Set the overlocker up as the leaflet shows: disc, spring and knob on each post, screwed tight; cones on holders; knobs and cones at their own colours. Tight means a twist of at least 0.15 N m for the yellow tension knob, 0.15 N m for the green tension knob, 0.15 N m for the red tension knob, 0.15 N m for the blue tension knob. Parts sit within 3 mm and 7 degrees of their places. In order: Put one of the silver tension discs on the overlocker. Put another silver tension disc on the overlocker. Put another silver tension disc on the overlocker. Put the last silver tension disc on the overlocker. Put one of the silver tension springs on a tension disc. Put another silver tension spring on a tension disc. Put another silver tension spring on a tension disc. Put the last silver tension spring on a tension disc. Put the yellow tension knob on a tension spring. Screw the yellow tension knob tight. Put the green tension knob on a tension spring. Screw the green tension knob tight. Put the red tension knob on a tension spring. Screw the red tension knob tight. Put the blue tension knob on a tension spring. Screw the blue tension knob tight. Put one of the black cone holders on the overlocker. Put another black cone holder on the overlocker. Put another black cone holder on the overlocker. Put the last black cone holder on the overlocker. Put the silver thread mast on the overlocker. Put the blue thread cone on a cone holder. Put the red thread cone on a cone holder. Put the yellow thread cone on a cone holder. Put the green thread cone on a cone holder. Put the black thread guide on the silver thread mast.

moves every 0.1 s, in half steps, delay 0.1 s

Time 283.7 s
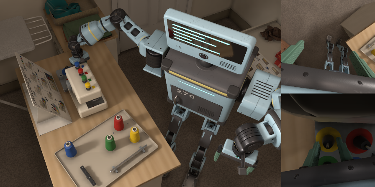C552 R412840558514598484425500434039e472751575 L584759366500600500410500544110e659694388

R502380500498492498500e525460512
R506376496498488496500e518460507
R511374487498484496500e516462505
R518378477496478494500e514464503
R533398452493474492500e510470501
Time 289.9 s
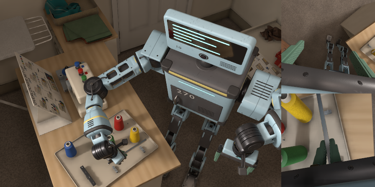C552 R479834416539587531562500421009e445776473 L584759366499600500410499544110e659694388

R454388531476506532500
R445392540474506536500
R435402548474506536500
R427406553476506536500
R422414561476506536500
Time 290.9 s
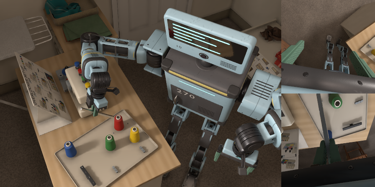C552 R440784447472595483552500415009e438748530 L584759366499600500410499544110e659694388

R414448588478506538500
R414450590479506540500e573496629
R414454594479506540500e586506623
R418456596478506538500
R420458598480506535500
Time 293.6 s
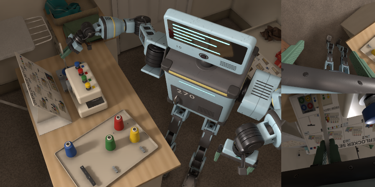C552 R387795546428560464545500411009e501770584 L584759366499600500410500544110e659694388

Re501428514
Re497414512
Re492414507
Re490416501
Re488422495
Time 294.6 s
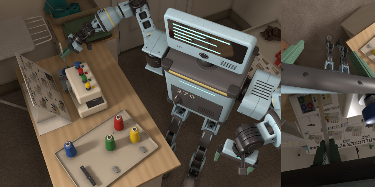C552 R387795546428560464545500411009e497735584 L584759366500600500410500544110e659694388

Re491470491
Re491476491
Re491478493
Re491482493
Re493484492
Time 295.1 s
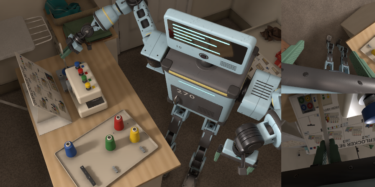C552 R387795546428560464545500411009e494727582 L584759366500600500410500544110e659694388

Re493486492
Re496486494
Re494488494
Re494488494
Re496488494
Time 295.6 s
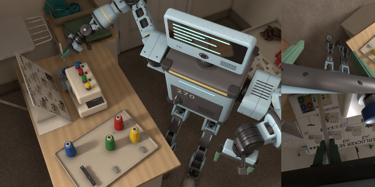C552 R387795546428560464545500411009e492723580 L584758366499600500410499544110e659694388

Re496490494
Re495490492
Re496490494
Re494490494
Re494490494
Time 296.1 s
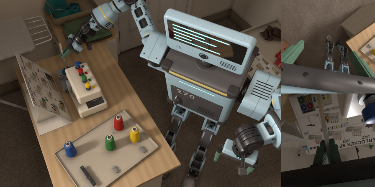C552 R387795546428560464545500411009e491720578 L584759366500600500410500544110e659694388

Re493490492
hold
hold
hold
R479510517
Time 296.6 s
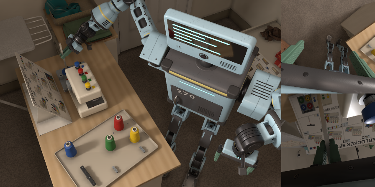C552 R387795546428560464545500411009e490718577 L584759366500600500410500544110e659694388

R458520535e463520492
R451524539498500500500e457524491
R454524537
R462522533
R470524526
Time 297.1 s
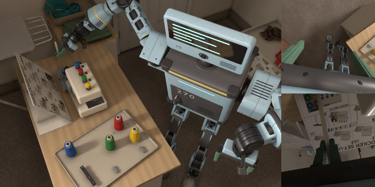C552 R378799553428559463545500411009e482723575 L584758366499600500410499544110e659694388

R475524520
R483522515
R491512509
hold
hold
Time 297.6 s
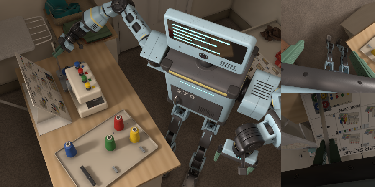C552 R372805558428559464545500411009e476730574 L584759366499600500410500544110e659694388

hold
R503502484
R506504470
R506504468
R505504478
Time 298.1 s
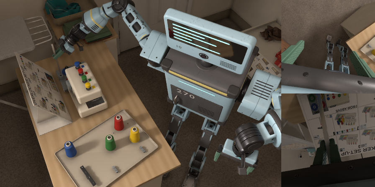C552 R373805554428559464545500411009e476729574 L584759366499600500410500544110e659694388

R501506488
R500508496
R500510498
R498510498
R498514498
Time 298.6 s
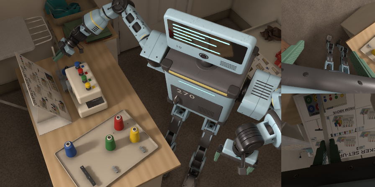C552 R373808552428560464545500411009e476731575 L584759366499600500410500544110e659694388

R500516498
hold
hold
hold
R498516500
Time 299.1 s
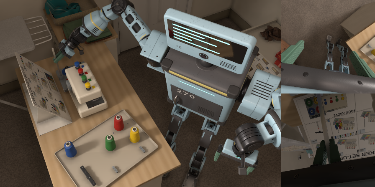C552 R373810552428560464545500411009e476733575 L584759366499600500410500544110e659694388

R498530500
R498530498
R500520498
R500510498
R500508500
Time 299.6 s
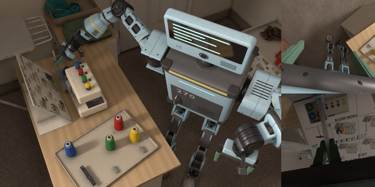C552 R373815551428559464545500411009e475737575 L584758366499600500410499544110e659694388

hold
hold
R498508500500500500515
hold
hold
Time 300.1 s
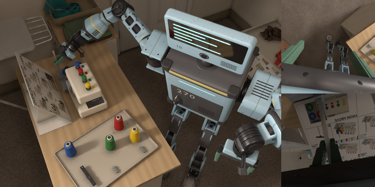C552 R373816552428559464545500411019e475738576 L584759366499600500410499544110e659694388

R500500500
hold
hold
hold
hold
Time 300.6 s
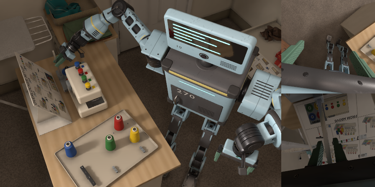C552 R373816551428559464545500411024e475738576 L584759366499600500410499544110e659694388

hold
hold
hold
hold
hold
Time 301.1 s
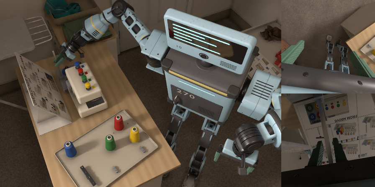C552 R373816551428559464545500411024e475738576 L584759366499600500410500544110e659694388

hold
R521484511
R542464521500500500539
R558448524500502500500
R563442516500504500500
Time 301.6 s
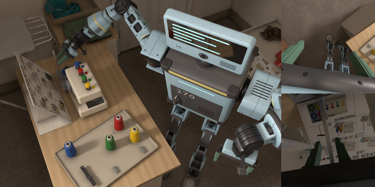C552 R381809555428559465544500410047e483732579 L584759366500600500410500544110e659694388

R558442496500506500500
R544446471500510500500
R528454442500514498500
R513464421500518498500
R504474408500520498500
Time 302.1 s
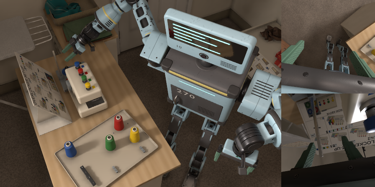C552 R391797547425560472535500406063e494721579 L584759366500600500410500544110e659694388

R497482402500522498500e469504492
R495486402500522498500
R495490402500522496500
R495494402500522496500
R495494402502522494500e421522463
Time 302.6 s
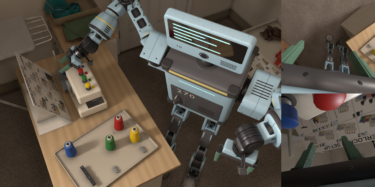C552 R390792518422562489513500401063e480721573 L584759366500600500410500544110e659694388

R497496402501522492500e417530455
R501498402501522490500e412540448
R503500402499522488500e412550442
R503502402499522486500e411562434
R507504401499522484500e415572422
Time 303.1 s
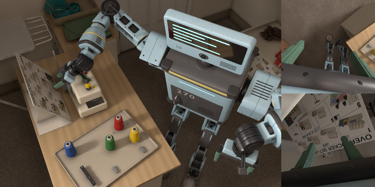C552 R390792494427569503495500400063e461730563 L584758366499600500410500544110e659694388

R509506401499522482500e422580413
R513510401497522478500
R517510401494522476500
R522516402494522472500
R523518400492520468500
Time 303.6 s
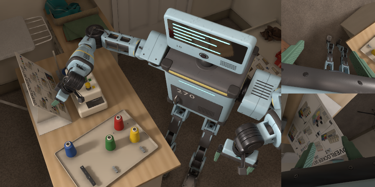C552 R395795465447584515473500404063e439754532 L584759366500600500410500544110e659694388

R528524402488520467500
R530532402486522465500
R534540406483522461500
R536550409481520457500
R535562420477520457500
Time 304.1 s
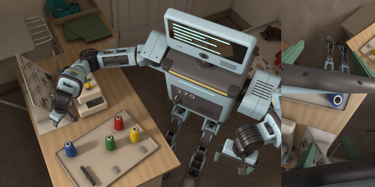C552 R402803441478597511456500410063e436764510 L584759366500600500410500544110e659694388

R534574432475520458500
R527576450475516462500
R518572469478512469500
R509562483483508479500
R503546492489506489500
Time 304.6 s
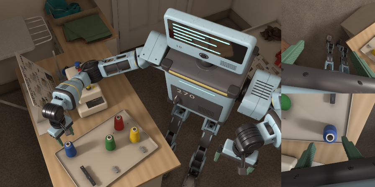C552 R410822427513599492443501418063e438774499 L584759366499600500410500544110e659694388

R502524496494504494500
hold
hold
hold
Re496492502
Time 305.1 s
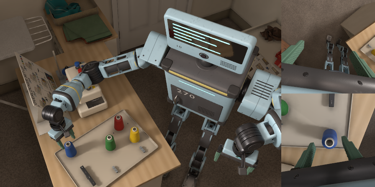C552 R410826426517598487441500420063e439777500 L584759366499600500410499544110e659694388

Re492482505
R500500500e490474505
Re490470505
R500500500500498500500e492470503
Re492472503
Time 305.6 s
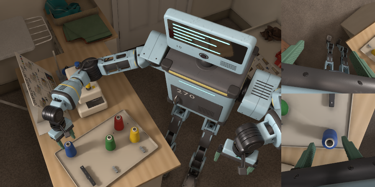C552 R410827426516598487441500419063e437772501 L584758366499600500410499544110e659694388

Re492474503
Re494474502
R500498500e494472500
Re496472498
Re496476498
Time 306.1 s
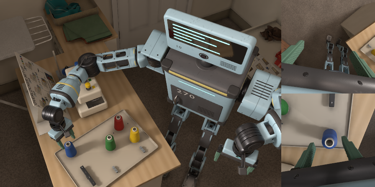C552 R410827426517598488441500419063e436765502 L584759366499600500410499544110e659694388

Re496474498
Re496476496
R500498500e498476498
hold
hold
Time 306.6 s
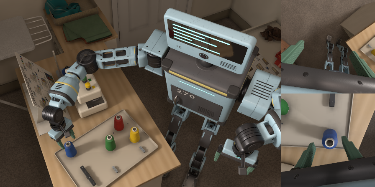C552 R410826426516598488441500419063e435758501 L584758366499600500410500544110e659694388

hold
hold
R498520500
R498540498
R496546498
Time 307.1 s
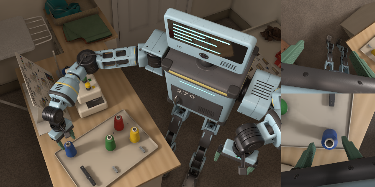C552 R410829426516598488441500419063e435758501 L584759366499600500410499544110e659694388

R496538498
R498530500
R500520500
R500510500
hold
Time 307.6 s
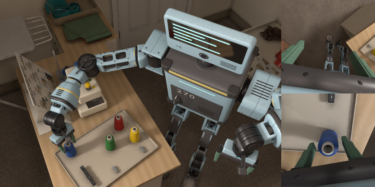C552 R409838426517598488441500419063e436762498 L584759366499600500410500544110e659694388

hold
R500500500500500500460
R500500500500500500460
R500500500500500500460
R500500500500500500460
R500500500500500500490
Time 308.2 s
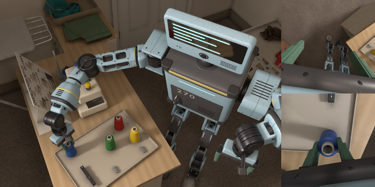C552 R409838426516598488441500419040e436762498 L584759366499600500410500544110e659694388

R500500500500500500490
R500500500500500500490
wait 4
R500472502
R500438504500502500500
R501408516500504500500e494458534
R502398532500506500500
R501394550500512500500
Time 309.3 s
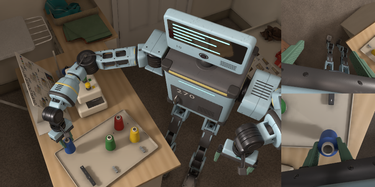C552 R409826428516598487440499420040e435758502 L584759366499600500410500544110e659694388

R501398568502514498500
R497404582502518498500
R498412592500520498500
R497422600500520500500
R495430607500520500500
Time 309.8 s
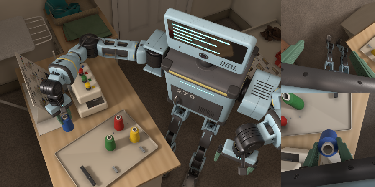C552 R409800446514598485429500429040e436750523 L584759366499600500410499544110e659694388

R493438611500520498500
R494444613502520498500
R492448615502520498500
R488454619500522500500e537508570
R486460619500522500500
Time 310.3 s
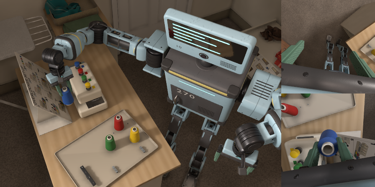C552 R407783476511598483417500444040e445748546 L584759366499600500410499544110e659694388

R484466619500520500500
R480472622500520500500
R478478624502520498500e543492549
R476484624502520498500e545468547
R474488624502520500500e549450545
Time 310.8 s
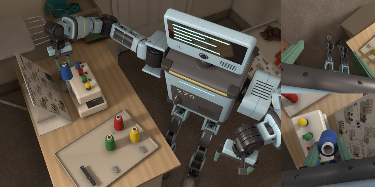C552 R402774512508598481407500463040e459747564 L584759366499600500410499544110e659694388

R472494622500522502500e545448537
R468504620500522502500e532468524
R464518619500520500500
R459534613500520500500
R459556605502520500500
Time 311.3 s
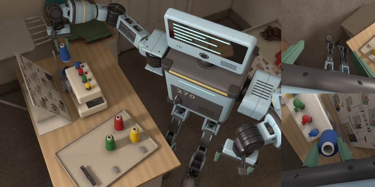C552 R395774541504598479402500479040e465740569 L584759366499600500410499544110e659694388

R460572593502520500500
R463592575502520502500
R466606556502520502500
R474612538502518500500
R483606519500514500500
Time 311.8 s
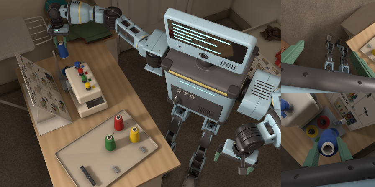C552 R384798565500598479400500500040e460747565 L584759366499600500410499544110e659694388

R491588509500508500500
R496562502500504500500
R498532500
R500510498
hold
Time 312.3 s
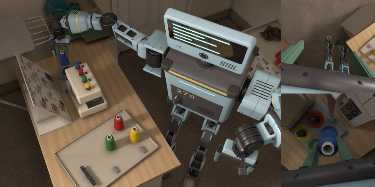C552 R383815568499598479400500506040e458751563 L584759366499600500410499544110e659694388

hold
R502506500
R502512502
R502516502
R500518500
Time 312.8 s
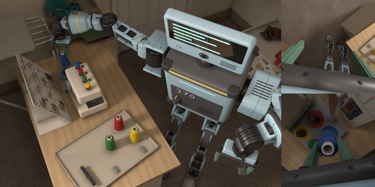C552 R383817568499598480400500505040e458752563 L584759366499600500410500544110e659694388

R500528498
R500536500
R500524500
R500508500
hold
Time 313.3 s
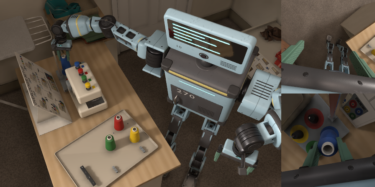C552 R383824567499598479400500505040e457754562 L584759366500600500410500544110e659694388

hold
R500518500
R500534500
R498534500
R500526500
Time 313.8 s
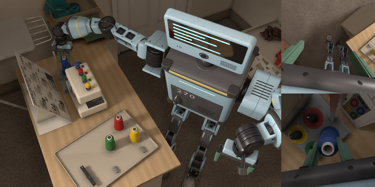C552 R383827568499598479400500505040e457756561 L584759366499600500410500544110e659694388

R500514500
hold
hold
hold
R500502500500500500516
hold
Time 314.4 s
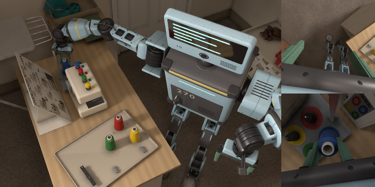C552 R383831568499598480400500505040e456757560 L584759366499600500410499544110e659694388

hold
hold
hold
hold
R500472500
R502442500500502500500
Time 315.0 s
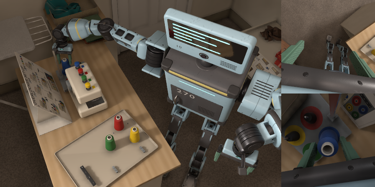C552 R383830567499598480400500505056e456757560 L584759366499600500410500544110e659694388

R508418495502504500500
R513404485502508500508
R524398470504518500500
R537404457508528497500
R551414447510540497500
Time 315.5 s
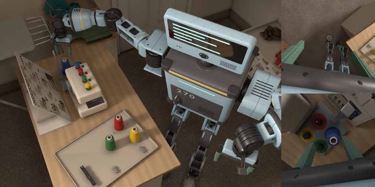C552 R387807563497598483401500516064e464748569 L584759366500600500410500544110e659694388

R558426436512550495500e554462532
R565440429512554493500
R569452423509556491500
R573464419509558491500
R575474417509556489500
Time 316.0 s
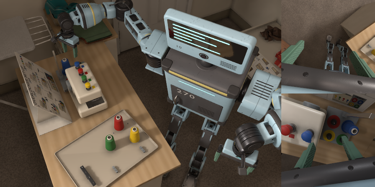C552 R403790545496600496419499559064e476736576 L584759366500600500410500544110e659694388

R578484415509556487500
R578494413507556485500
R580502412505556486500e483490487
R580510410505556486500e477496486
R580518412503558484500e473498482
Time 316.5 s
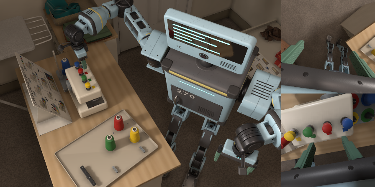C552 R424787522506600504458499591064e476729575 L584759366500600500410500544110e659694388

R578524413501558484500e471500480
R576532411501556484500e466504478
R576538411499556482500e464508476
R574542413497556482500e464512476
R570548415495556484500e466514476
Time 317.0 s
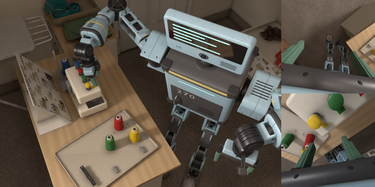C552 R446796497522598497515499599064e466730568 L584759366500600500410500544110e659694388

R569554417493556484500e466516476
R567560417493558484500e466518476
R563564420491558487500e466520472
R559570424491554487500
R553570430489548489500
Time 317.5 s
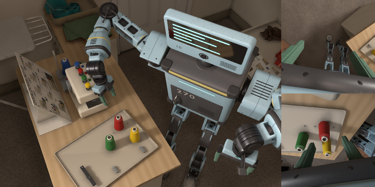C552 R461811478527594481558500582064e459734562 L584759366500600500410500544110e659694388

R544568441491540491500
R531558458494528494500
R520544475496516496500
R509524489
R502508498498502500500
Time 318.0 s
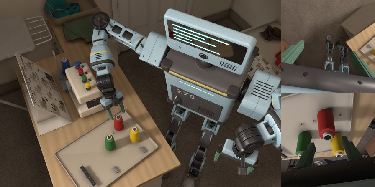C552 R470826466526592469577499563064e450741553 L584759366499600500410500544110e659694388

hold
hold
R502528498
R504552496
R504552496
